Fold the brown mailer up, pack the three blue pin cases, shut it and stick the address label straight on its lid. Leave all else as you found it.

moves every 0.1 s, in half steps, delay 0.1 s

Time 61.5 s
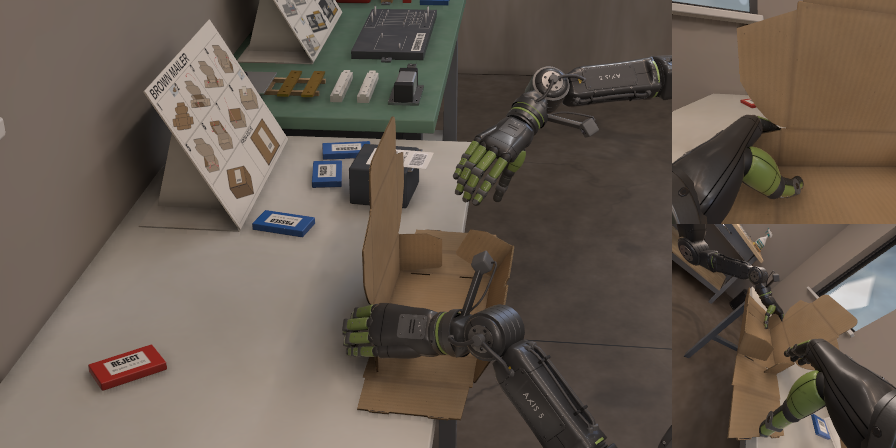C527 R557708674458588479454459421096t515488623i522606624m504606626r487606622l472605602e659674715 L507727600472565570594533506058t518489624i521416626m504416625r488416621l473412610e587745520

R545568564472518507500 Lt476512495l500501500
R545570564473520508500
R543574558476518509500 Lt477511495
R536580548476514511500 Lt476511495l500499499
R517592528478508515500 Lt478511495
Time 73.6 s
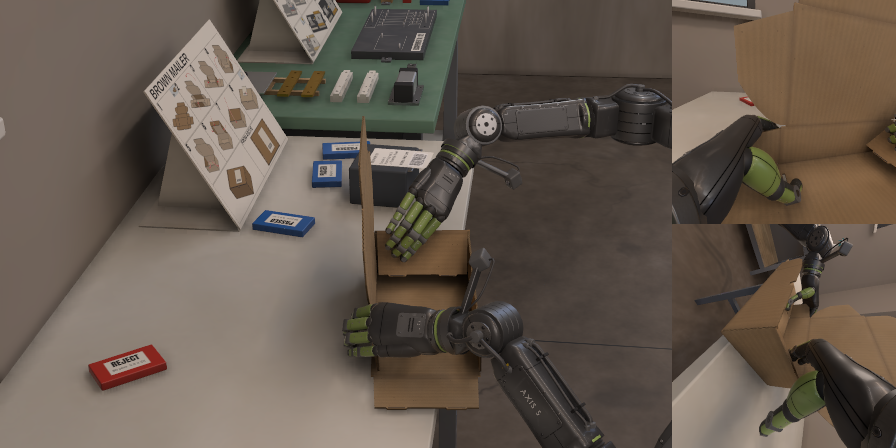C527 R520718658436576502489493401096t515488623i521604625m504606625r488607622l472605602e623685700 L508727600475567570595531505061t516492621i521416626m504416625r488415622l472413609e586745520

hold
Ll501500500
Ri500501500 Lr500501500
Rt500504501i501500500m500495500r500495500l500496502 Ll501501501
R494504502t500511501m500488500r500488500l500491505
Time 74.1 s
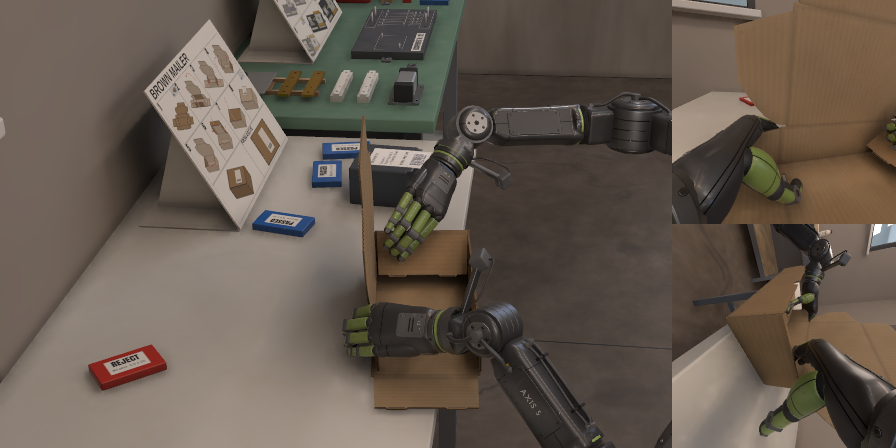C527 R518718658433574497496492400096t515488623i520605624m504606625r488607622l472605602e621688698 L508727600475567570595531505061t516492621i521416626m504416625r488415622l473412609e586745520

R496502498t500514501m500488500r500488500e501490502
R496502495t500512500m500488500r500489500 Lt481507497
R496502495501500502500t500511500m500488500r500488500l501491503
R496504495t500512500i500501500m499500500r499488500l501489503 Lr499500499l500499500
R496504495500502500500t500513500m500502500r499488500l500490502
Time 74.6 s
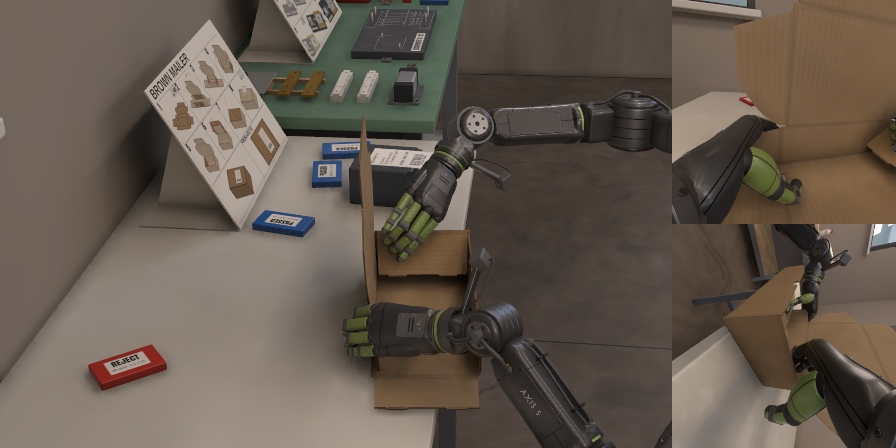C527 R518718657432574497496493400076t515506624i521603625m504591625r488589622l472594608e621687698 L508727600475567570595531505061t516492621i521416626m504416625r488416622l473413610e586745520

R498502494t500511500m500503500r500488500l500487500 Ll499498499
R498502491500500500500t500503499i500496501m500496500r500511500l500507499 Ll499500499
R497502492t500500499l500512498 Lr501499500l499499499
R497502492t500502500i500493502m500494500r500510499l500509499 Ll500501500
R498502494501500502500t500503500m500495500r500500499l501500500 Ll501502500
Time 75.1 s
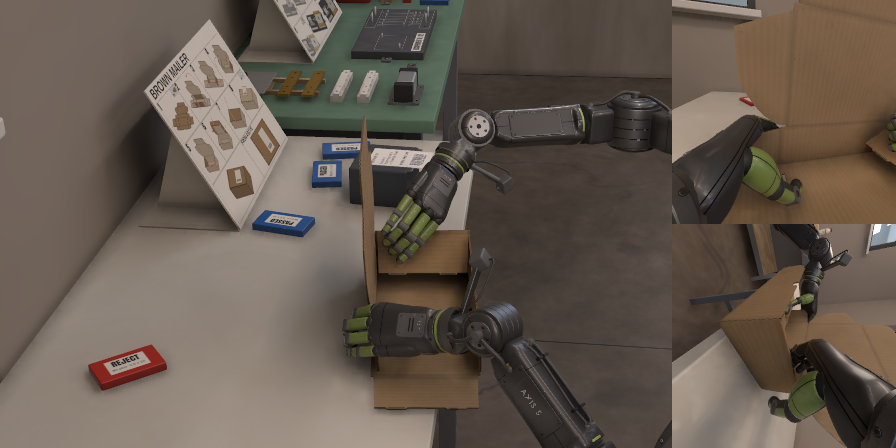C527 R518718655432573498495492400063t515518624i520602625m504590625r487588622l472591609e621687698 L508727600474567570595531505061t516492621i521416626m504416625r487415621l472412609e586745520

R498500494t500503500i501495501r500499500l500498501 Lr500500501
R498502494498500501500t500503500i501496500m500497500r500499500l500498501 Ll501502500
R497502492r500499500 Ll501502501
R498500494t500502500i500497500m500498500l500498500 Ll501502501
R498500491t500502500i500497500m500497500r500499500l500497500
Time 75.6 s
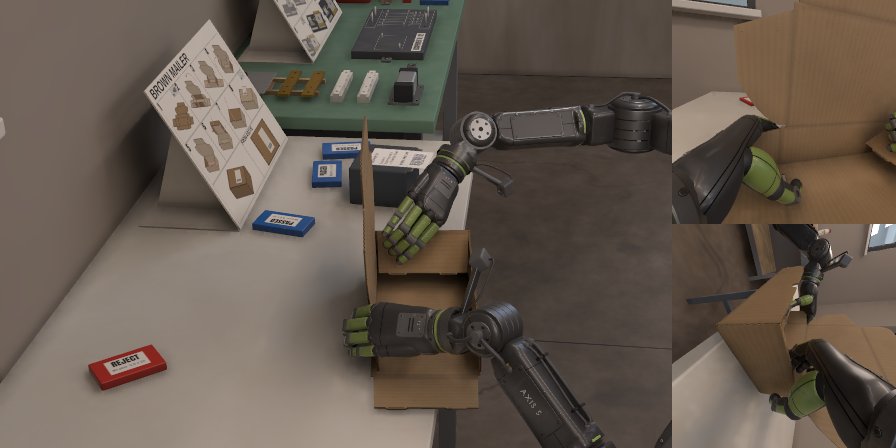C527 R518718653431572497495491400053t516522624i520596626m504584625r487588621l472590609e621688698 L508727600474567570595531505061t516492621i521416626m504416625r487415622l473415609e586745520

R498500491501502502500r500499500 Ll500499500
R499502493t500502500i501497500m500498500r500499500l500499500 Lr500501500l500498500
R499506496503500498500t500503499m500498500r500499500l500498500
R502512499508498491500i501498500m500498500r500499500 Ll500499500
R503516498511498489500t500502500i501498500m500498500r500499500l500498500 Lt482507498
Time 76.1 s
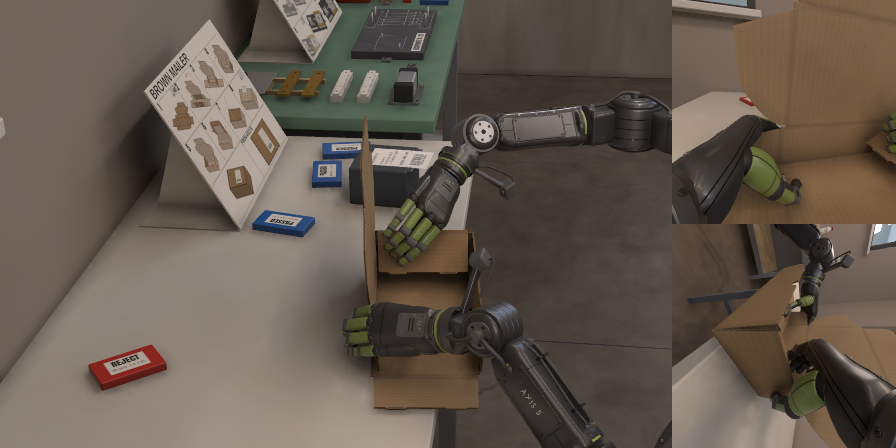C527 R518718652431573499495493400046t516526623i520592626m504581625r487587621l473585609e621687698 L508727600474567570595531505061t516492621i521416626m504416625r487415622l473413609e586745520

R503518498511500491500t500501500r500499500 Lr500500499l499499500
R501520502508500494500r500499500
R500522503t500502500i500498500m501497500r500499500l500499500
R498524504r500499500 Ll500499499
R497522505r500499500
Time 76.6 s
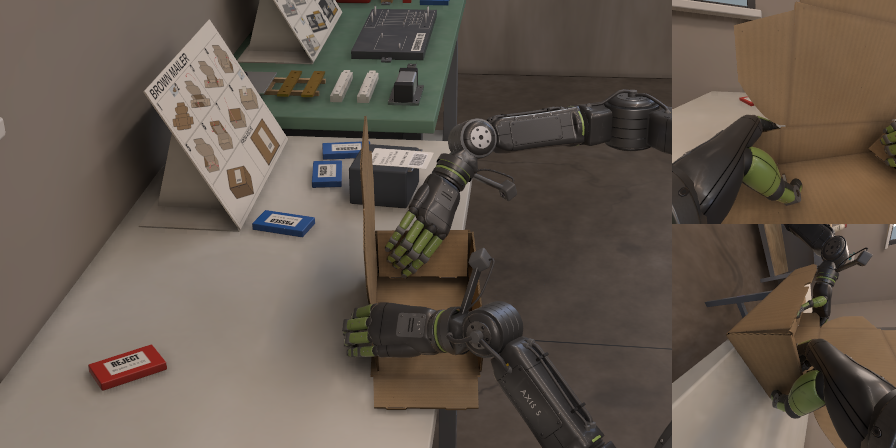C527 R519723652436577503495500400042t516527623i521590626m504580625r487586621l473583609e619686697 L508727600475567570595531505061t516492621i521416626m504416625r487416621l472412609e586745520

Rt500502500i500498500m500497500r500499500l500499500 Ll500500499
R497506502r500499500l500498500 Ll501501500
Ri500498500m500497500r500499500 Lr500499501
Rt500502500i500498500m500496500 Ll501502501
Rt500503499i500498500r500499500l500499500
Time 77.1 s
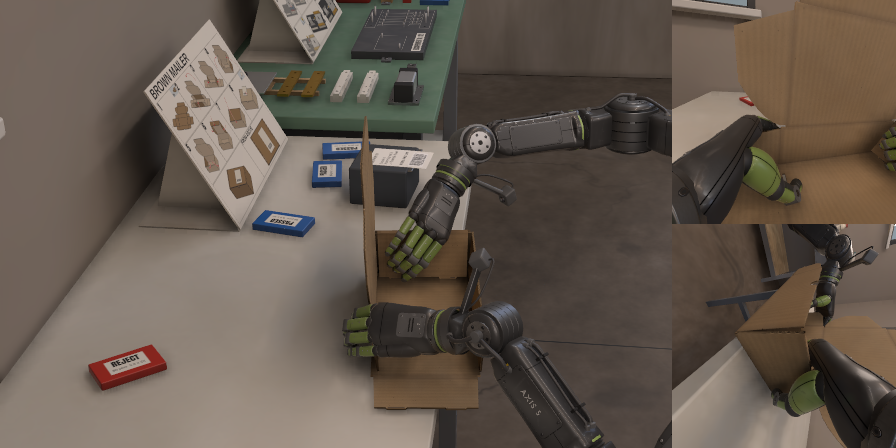C527 R519725652436577503495500400038t516529624i521587626m504578625r487584621l473581609e619688697 L508727600475567570595531505061t516492622i521416626m504416625r487415622l473412609e586745520

Rt500505499i500497500m500496499l500498500
R497502500t500506498i500496500m501495499r500498500 Lr500501500
Rt500507498
Rt501508498i500497500m500494499r500498500l500499500
Rt501509498i500497500m500494499r500498500l500498500
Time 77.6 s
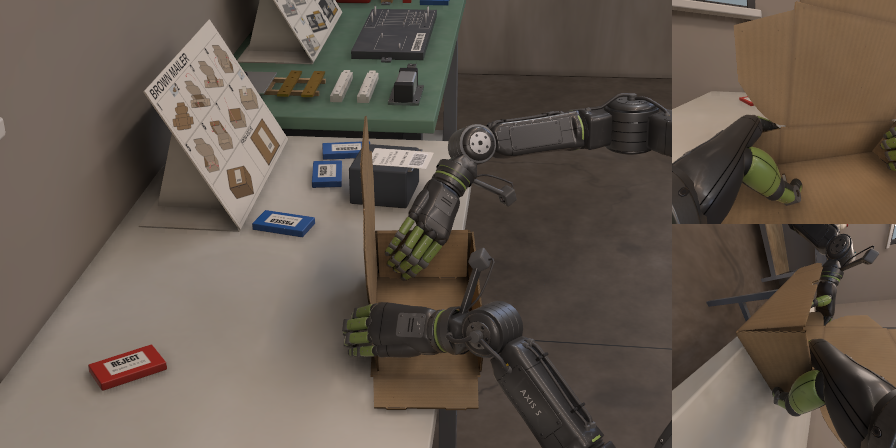C527 R519726652436577503495500400032t515532623i521583626m504576625r488582621l473579609e619688697 L508727600475567570595531505061t516492622i521416626m504416625r487415622l473414609e586745520

R497500500t501510497i500496499m500494499r500498500
R498500501t501512497i500496500m500494499r500498500l500498500 Ll499499500
R498498501t502513497i500496500m500493499r500498500l500498500
R498500501t502513496i500496500m500493499r500498500l500498500
R497500500t502514495i500495499m500492498r500497500l500497500
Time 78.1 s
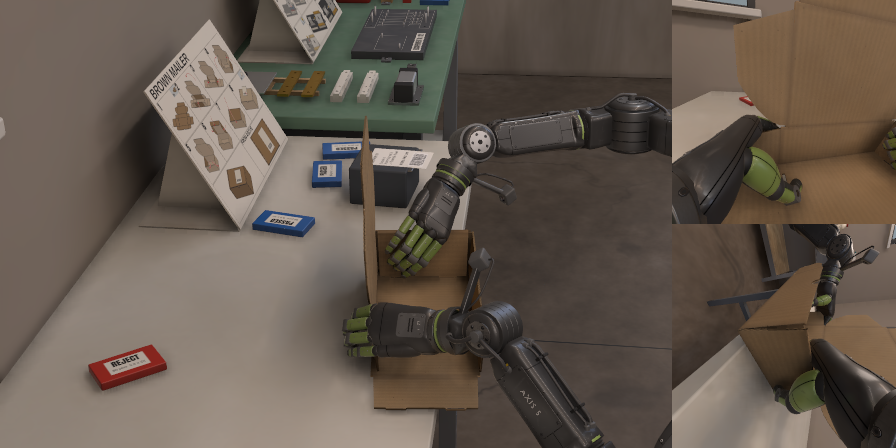C527 R519726653436577503495500400025t515536623i521578626m504573625r488580621l473577609e620688697 L508727600475567570595530505061t516492622i521416626m504416625r487415622l472413609e586745520

R497500502t502515495i500494499m500491498
R497498502t502516495i500494499m500490498r500497500 Lr500501499
R498498504t502517494i500494499r500497500l500499500
Rt502518493i500492499m500489497r500497500l500498500 Ll501500500
R497498502t502519492i500491498m501487496r500497500
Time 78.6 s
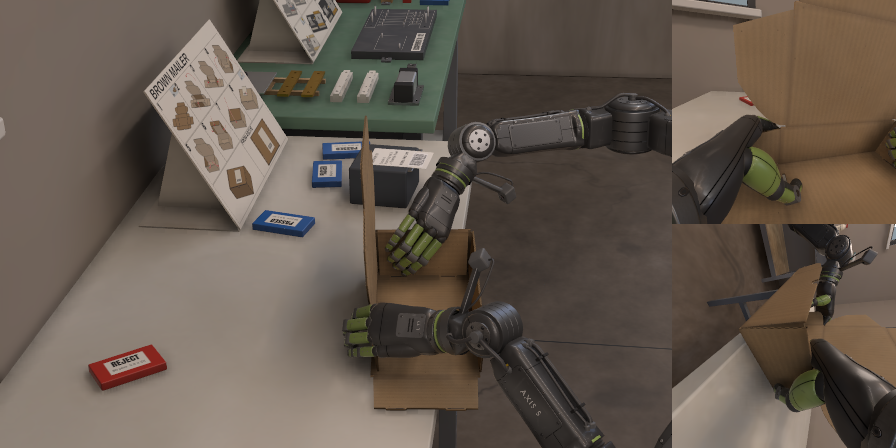C527 R519725654436577503495500400022t516538623i521577625m504573626r488575622l472574609e620688697 L508727600475567570595530505061t516492622i521416626m504416625r487416621l472413609e586745520

R497496502i500490498r500497499
R497494502t503520491i500489498r500497499 Lr500499500l501501500
R497494502
R497494502t503522490m500486495r500498500 Lr501499501
R497494502i499488498m500485495r500498500
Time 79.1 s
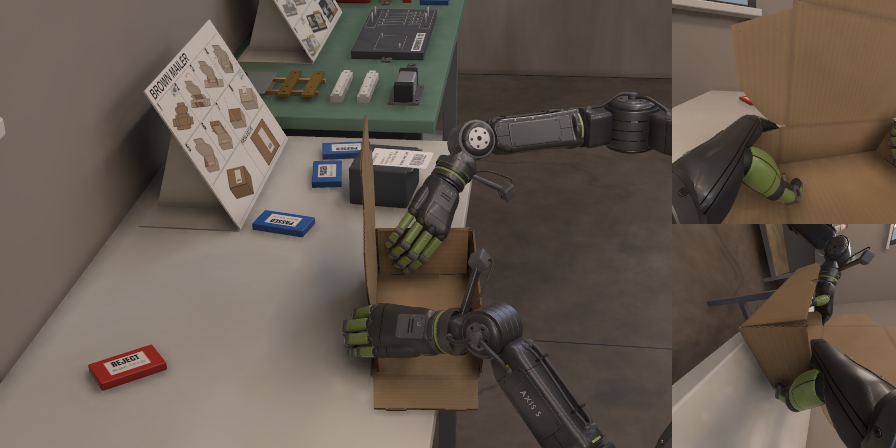C527 R519724654436577503495500400021t516539622i521576625m504573626r488571621l472572609e620687697 L508727600475567570595530505060t517491621i521416626m504416625r487415621l473414609e586745520

R497494502t503523489r500498500 Ll500500499
R498494501t503524489i499487498m500485495r500497500e498490501 Ll499500499
R498494501t503525488m500485495r500497500l500499500 Lr499500500
R498494501
Rt503526487i500489497m500485495r500497500l500498500
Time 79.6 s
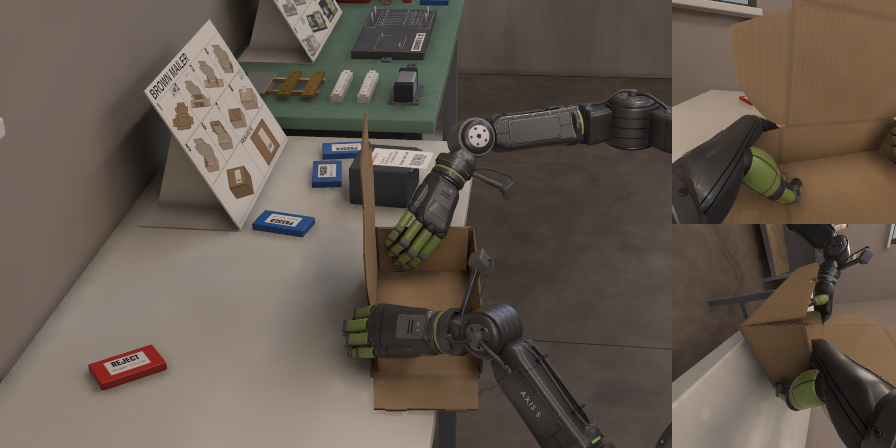C527 R519724654436577504495501400014t517541622i520571625m504569625r488568621l472572609e620686698 L508727600475566571595530505060t517491621i521416626m504416625r488415622l472414608e586745519

Ll500499501
Rt503526487r500497499l500498500
Rt502526487i500492498r500496499l500498500 Lr500501500l501501501
Rt502527487
Rm500487495
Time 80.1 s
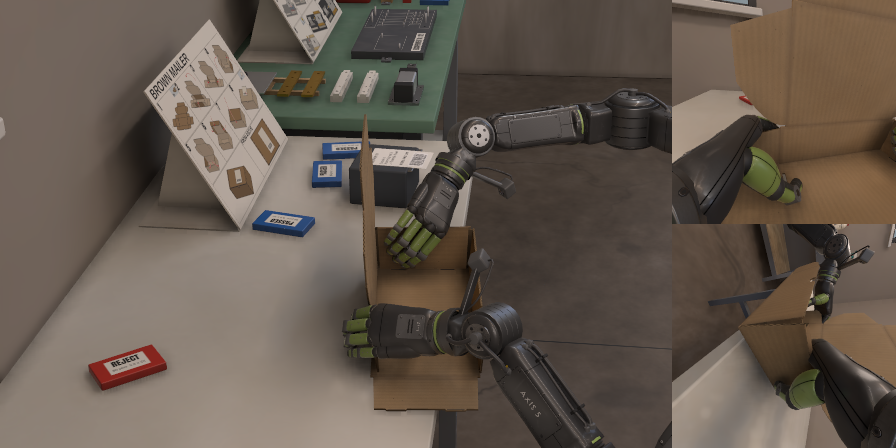C527 R519723654436577504495501400011t517542622i521568624m504567625r487566621l472569609e620686698 L508727600475566571595530505060t517491621i521416626m504416625r487415622l472413609e586745519

Rl500499500
R499496498 Lr500500499
Rt502525487m501488496
R499500498t500513494i500497499m500494498r500498500
R499504496t500499500i500501500m500501500r500501500l500501500
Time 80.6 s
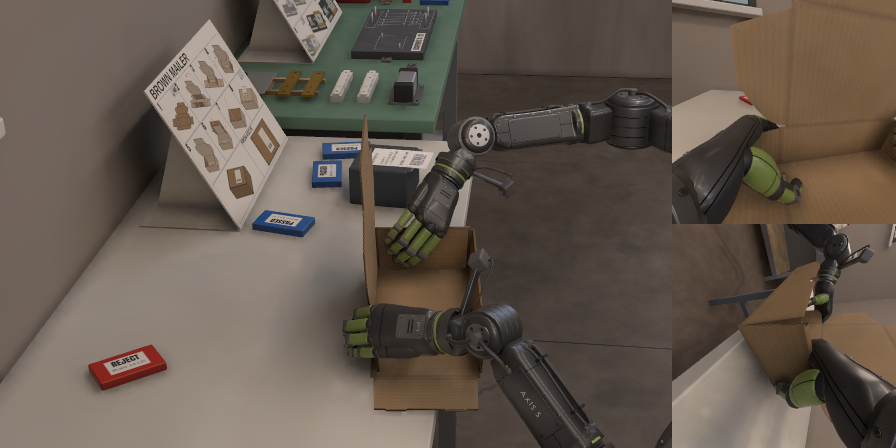C527 R519723655436577504495501400009t517542623i521567624m504566625r487565621l472568609e620685698 L508727600475566571595530505060t517491621i521416626m504416625r487416621l473414610e586745519

R499508496t500498500i500503500m500503500r500503500l500503500 Ll500500499
R500512497t500497500i500505501m500505500r500505500l500505500
R499514498i500502500m500503500r500501500l500502500 Lr500499501
Ri500497500m500499500
Ri500493500
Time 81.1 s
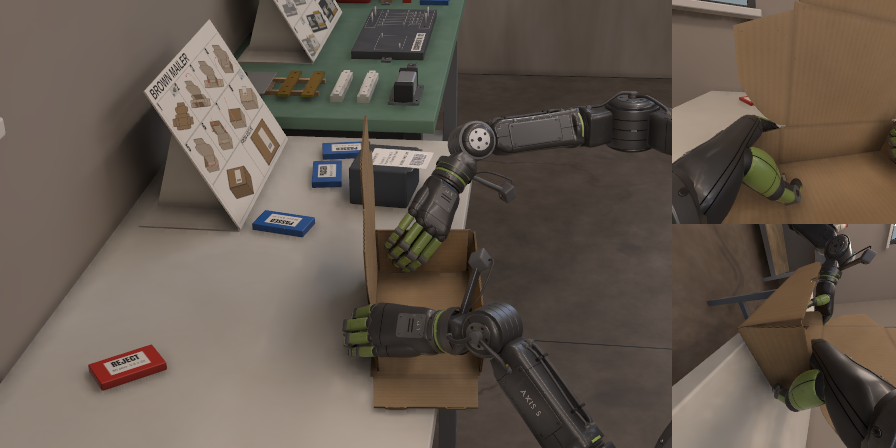C527 R519725654436577503495500400019t517537624i521571624m504570625r487568621l472572609e620687698 L508727600475567570595530505060t516492622i521416626m504416625r487415622l473414609e586745520

Ri500494500
Rt499501499 Lr500501500l500500501
Rt499502499
Ri500498499
R500504500
hold
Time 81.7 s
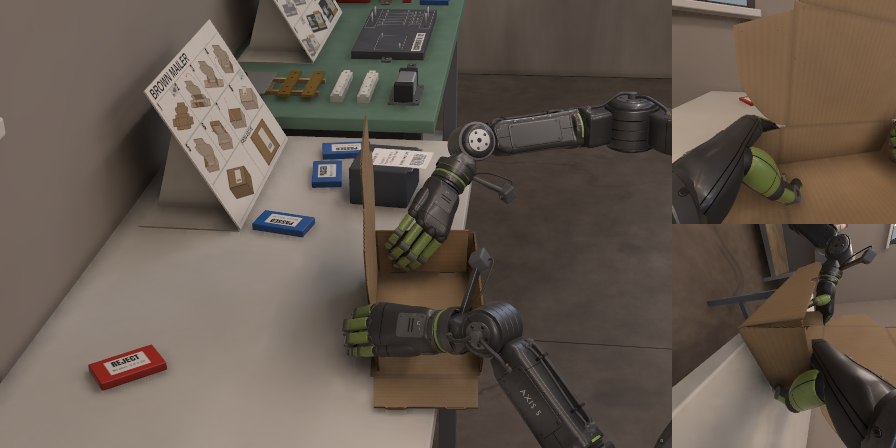C527 R519725654436577503495500400015t517537623i521565624m504568625r487567621l472571609e620687697 L508727600475567570595530505060t516492622i521416626m504416625r487415622l473413609e586745520

hold
R497502500t499498500i500503501m500499500r500500501l500499500
Rt499495501i500505501m500495500r500497501l500495500
Rt499495501i500505501r500496500
Rt499496501m500495500r500495500l500495500
Rt500497501i500502501m500495500r500495500l500495500 Lr500501499
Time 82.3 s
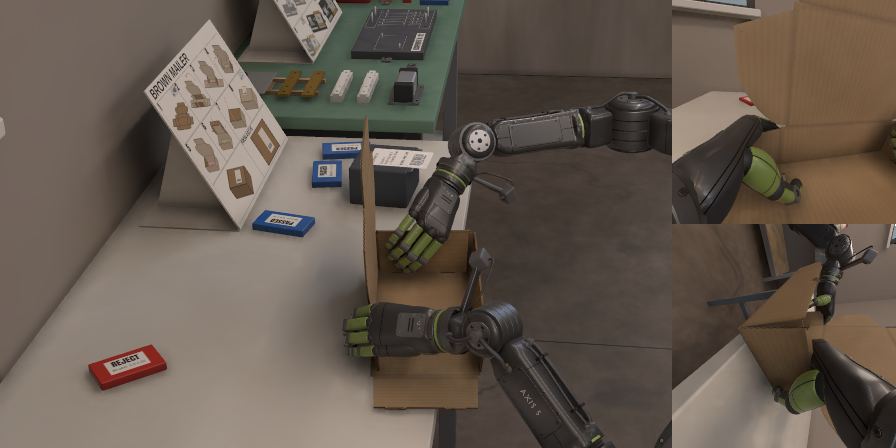C527 R520725654436577503495500400019t515533624i521569625m504564625r487565622l472567609e620687698 L508727600475567570595531505060t516492622i521416626m504416625r487415622l473414610e586745520

Rt500507498i500497500m500498499r500499500l500498500 Ll500499499
Rt502520493i499490498m500495497
Rt504531486i499484495m500492496
Ri500487495m500491496 Lr500499500
Rt503526488i500488496m501489496r500498500l501499500 Ll500501500
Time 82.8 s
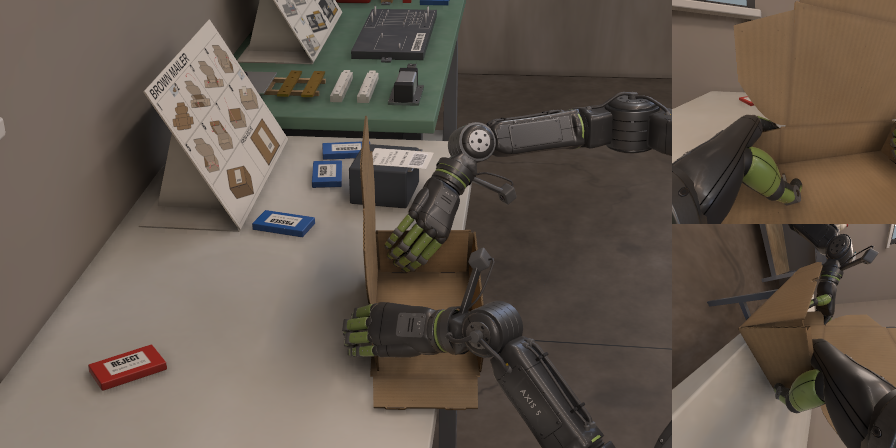C527 R520725654436577503495500400010t516538622i521564624m504563625r487562622l472564609e620687698 L508727600475567570595531505060t516492621i521416626m504416625r487416621l473413609e586745520

Lr500499501
R499500498i499488497m501489496r500497500l500498500 Ll500501501
Rt503526488m500489496l500498500 Ll500502501
Rt503526487r501495498l500498500 Ll500501501
R497500500t503527487m500490496r501495498l500498500 Ll500499500
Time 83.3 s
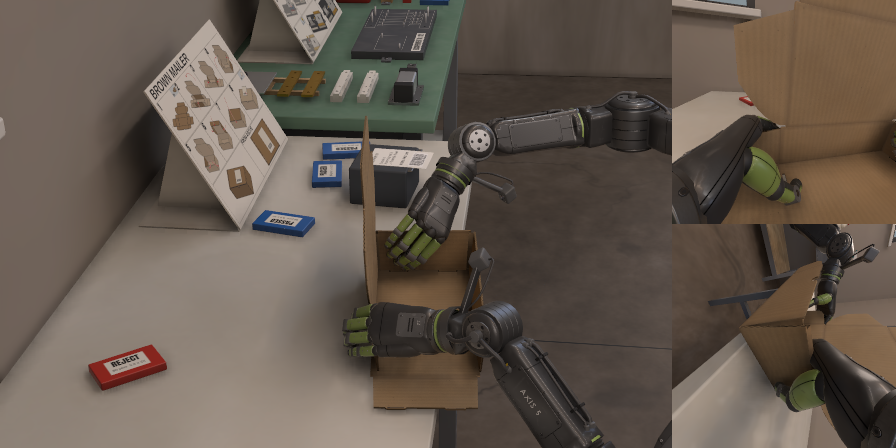C527 R519725654436577504494501400004t516540622i520560623m505560625r487561622l472562609e620687698 L508727600475567570595530505061t516492621i521416626m504416625r487415622l472413609e586745520

hold
R497496500i500490496r500497499 Lr500501500
R497494500
R498492501
R498492501
hold
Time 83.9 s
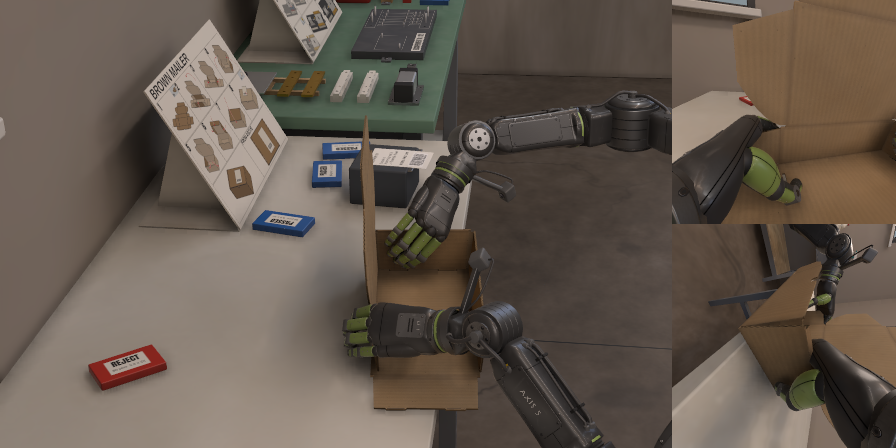C527 R520725654436577504495501400004t515541622i520560624m504559625r488560621l472560609e620686698 L508727600475567570595530505060t516492621i521416626m504416625r487415622l472413609e586745520

hold
hold
R496508501498500507500t503524488i500492497
R496516501499500511500t502519491i500495498m500491496
R496520501498498514500t501515494i500497499m500492497r500497499 Lr500500499
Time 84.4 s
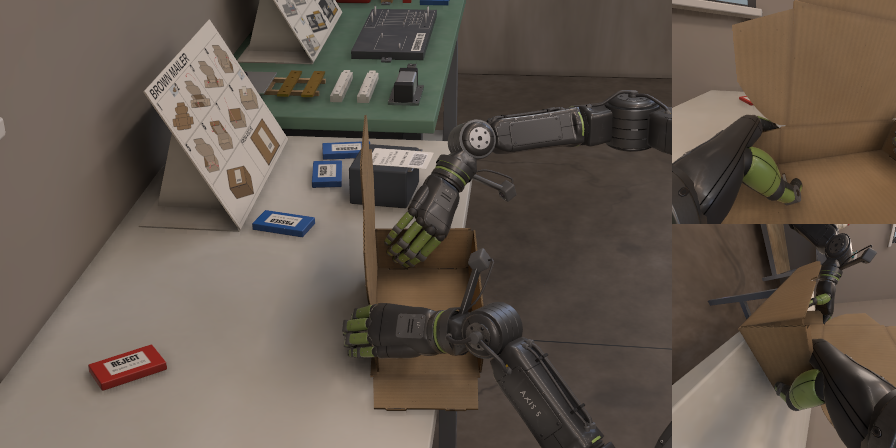C527 R519725654435576504494501400004t516541622i520560624m504560625r488560622l472560609e620687698 L508727600475567570595530505061t516492622i521416626m504416625r487415622l472413609e586745520

R494524502500498513500t500513495i500498499m500493497
R497526502t499512496i500499500r500498499 Ll501500499
R497526502501498507500t500511496i500498500m501496498
Rt500510496
Ri500499499r500499500 Lr500500501l500501500
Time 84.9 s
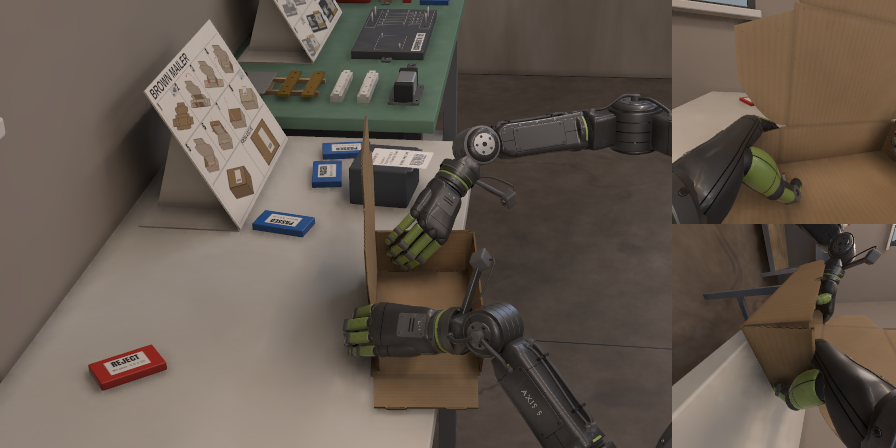C527 R519725654432573504494500400005t517540623i521560624m504560625r487560621l472560609e621688698 L508727600475567570595531505060t516491622i521416626m504416625r487415621l473413609e586745520

Rt499507498i500499500m500497499
R497528502t500503499i500499500m500499500 Ll499500501
R497532502t500499500i500501500m500501500r500501500l500501500
R495534504t500497500i500503500m500503500r500503500l500504500
R498534504t500496500i500506500m500505500r500506500l500506500
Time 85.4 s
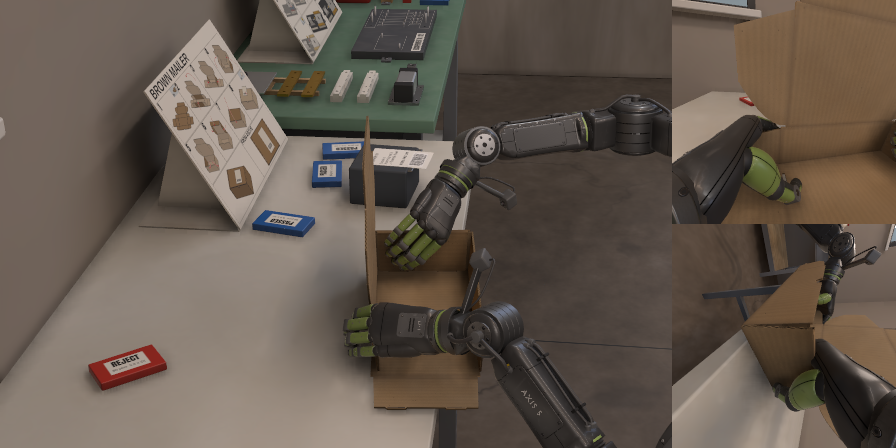C527 R519725654431573504494500400008t517537623i521561624m505560625r487560622l472561609e621689698 L508727600475567570595531505060t516491622i521416626m504416625r487415622l472413609e586745520

R498534504t499480501i500517501m500516500r500512500l500517500
Rt498472501i500522501m500522500r500517500l499518501 Ll501500500
Rt498479501i500515501l500515500
R499532506t499490500r500512500l501507499
R498520504i500501500l501505499
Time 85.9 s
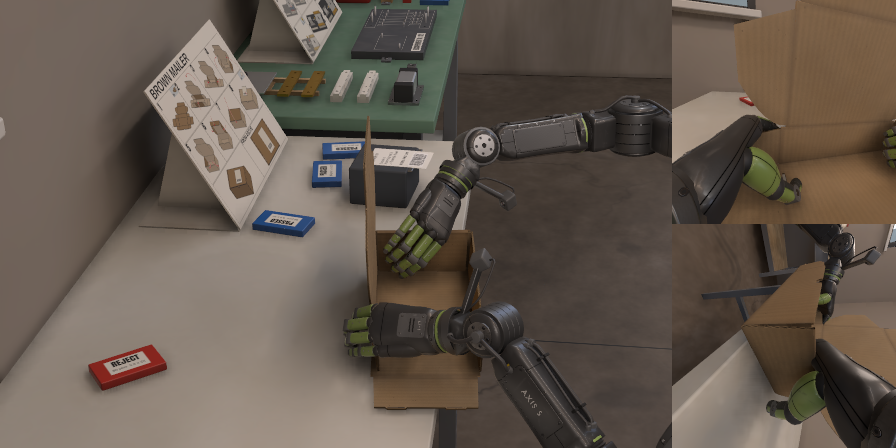C527 R519725654431572504494500400057t515511625i521583625m504584626r487579622l472583610e621689698 L508727600475567570595531505060t516491622i521416626m504416625r487415622l473413609e586745520

R500504503501498504500e508496507
R506474501499498496500
R512444499499500486500 Lr500499499
R513428494498500478500
R510430490500500474500 Ll500500499
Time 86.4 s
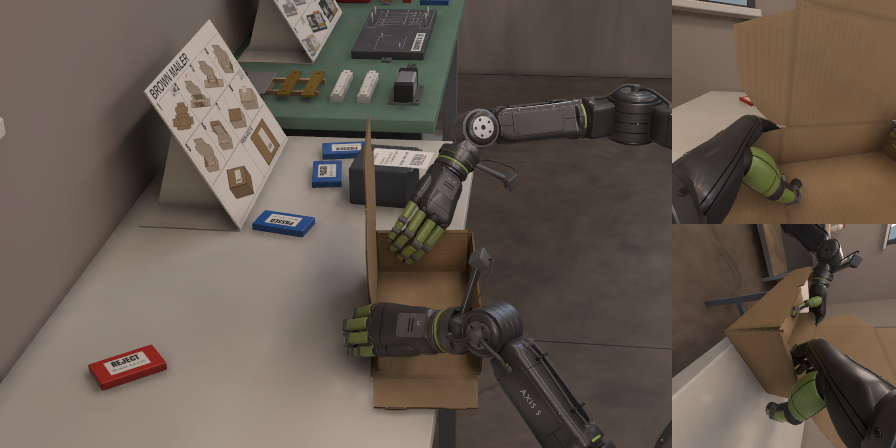C527 R521717654437578503495500400059t515510624i521584625m505585625r487585622l473587609e621684699 L508727600475567570595530505061t516492622i521416626m504416625r487415621l473413609e586744520

R499448470499498476500
R489470447496498475500e457466455
R481486434496498475500e450474443 Lr500501501
R476496435497498480500e453486440
R484502457497500490500 Ll500500501
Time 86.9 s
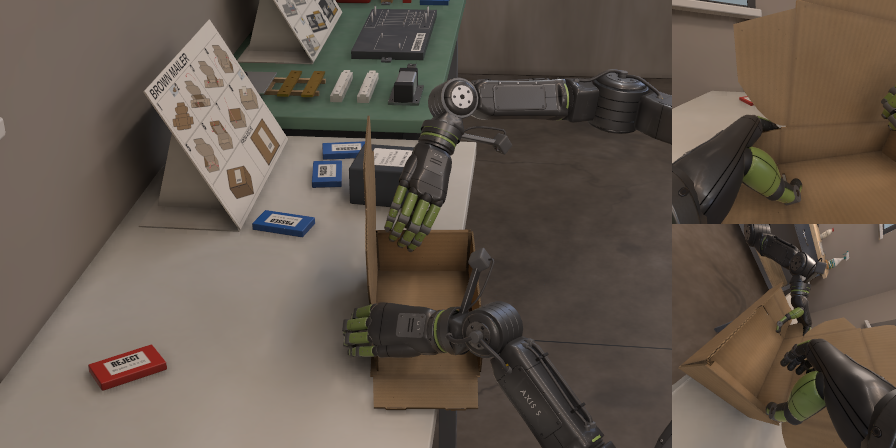C527 R520708642457590500496498400059t515510624i521584625m505585625r487585622l473587609e610674689 L508727600475567570595530505061t516492622i521416626m504416625r487415621l473413608e586745520

hold
hold
R498500504500500500500
hold
R497500500
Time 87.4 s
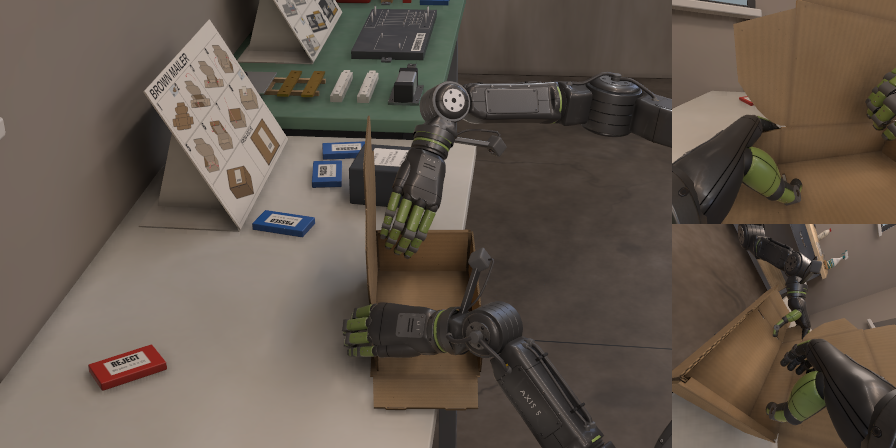C527 R519708638459591499496497400059t515510624i521584625m505585625r487585622l473587609e607673684 L508727600475567570595530505061t516492622i521416626m504416625r487415622l473413609e586745520

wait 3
R497500500
hold
hold
R500532500
R502566499
R502582499 Ll499501499
R500574497500502500500e505534506 Lr501500499
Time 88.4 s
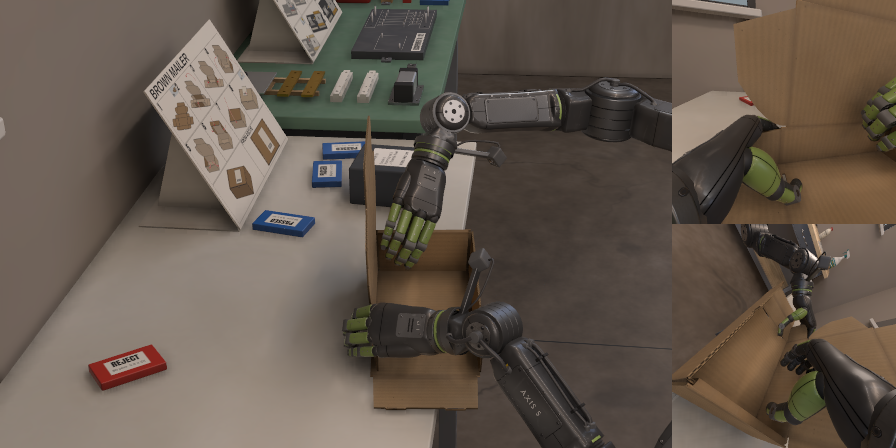C527 R519715638460591499496497400059t515510624i521584625m505585625r487585622l473587609e607677685 L508727600475567570595530505061t516492622i521416626m504416625r487415622l473413609e586745520

R499558498e501526502
R499540498e500516500 Ll500499500
R500532500 Ll501500501
R500534503i500501500 L500532503497498500500r499500500l501500501
R498536501t501500500 L497512505499488506500
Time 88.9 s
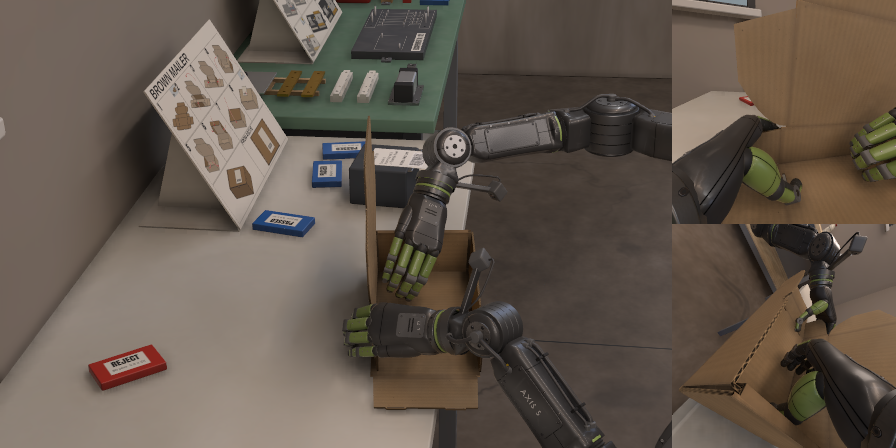C527 R520727637459591499495496400059t514509624i520583625m505585625r487585622l473587609e608683686 L508727600475567570595531505060t516491622i521416626m504416625r488415621l472413609e586745520

R497534502i502502501 L494490499501478514500r499500501
Rt503500500 L489482463501480514500l500499500
Ri503503501 L485484420499488508500t490505498
Rt503500501 L488490395t500501500
Rt504500501i503503501 L498492394498500504500t509496503e523480400
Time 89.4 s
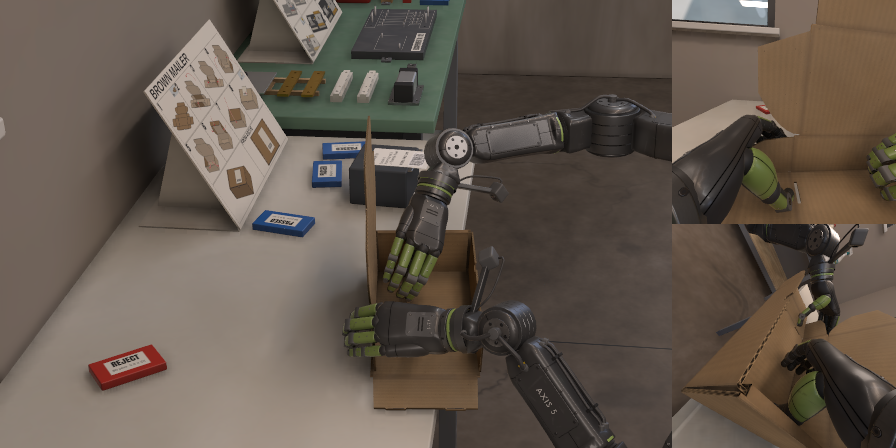C527 R520727637458591498495496400059t513509624i520583625m505585625r487585622l473587609e608684686 L506723592461564566591538518067t500498620i521416626m504416625r487415622l472413609e590747520

L518490420493508511500t513493504e530476400
Ri503504501 L533490448487518516500t511494503
Ri503505501 L541490475482522519500t506496502
L547488488479524522500
Rt504501500i503506500 L549490494479524522500
